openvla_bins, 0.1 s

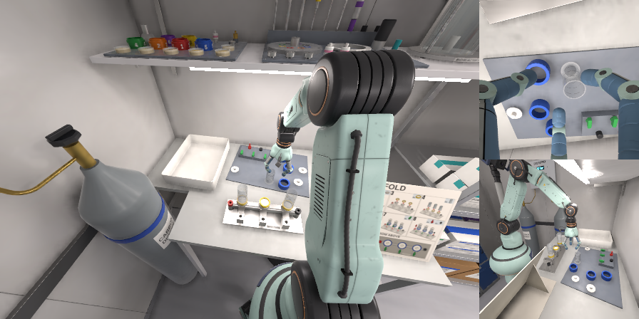R 179 46 758, 0 72 69, -65 -53 55, 59, tips 0 -37 146, 32 18 147, -32 18 147. Base. Camera 724, 0 -72 -69

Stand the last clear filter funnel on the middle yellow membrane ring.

126 127 140 128 130 129 106 128 128 128 128 128 128 128 128 128 128 128 128
